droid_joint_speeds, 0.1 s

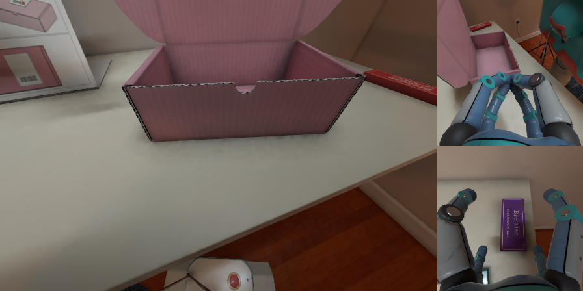R joints 73 41 -53 67 58 -50 156, 758 -217 92, 70 26 -66, -19 -83 -53, 116, tips 0 -65 123, 65 0 123, 0 65 123, -65 0 123. L joints 26 63 -7 122 -50 73 -97, 358 175 179, -16 -90 -41, -74 -16 65, 3, tips 0 8 122, 6 0 123, 0 -8 122, -8 0 121. Torso joints 344. Base. Head 2 46. Camera 179 -16 136, 68 4 -73, 4 -100 -2

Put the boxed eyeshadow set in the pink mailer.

[0.01, -0.02, 0.00, -0.03, 0.01, 0.01, -0.02, 0.08, 0.000, 0.000, 0.000, 0.000, 0.000, 0.000, 0.000, 0.000, 0.000, 0.000, 0.000, 0.000, 0.00, -0.01, -0.01, -0.02, 0.00, 0.01, -0.01, 1.00, 0.000, 0.000, 0.000, 0.000, 0.000, 0.000, 0.000, 0.000, 0.000, 0.000, 0.000, 0.000, 0.000, 0.000, 0.000, 0.00, 0.00, 0.00]
